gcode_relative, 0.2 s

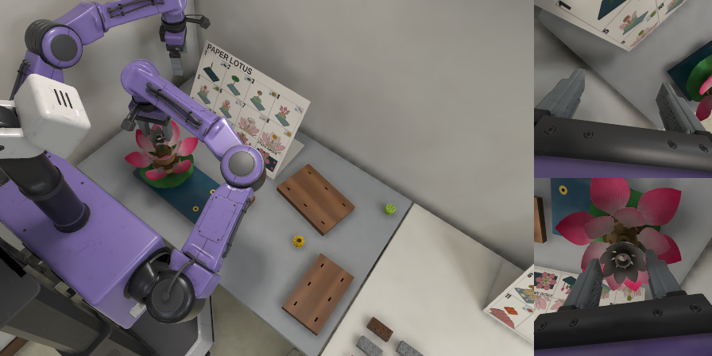R 375 134 239, 1 0 -100, -42 91 0, 56. L 619 276 258, 0 0 -100, -80 -59 0, 94. Base. Camera -4 -458 1085, 46 26 -85, 59 -80 7

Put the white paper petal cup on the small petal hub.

T1 G91 G1 X-0.1 Y-0.6 Z-14.7 A0.0 B0.0 C0.0 S54.8
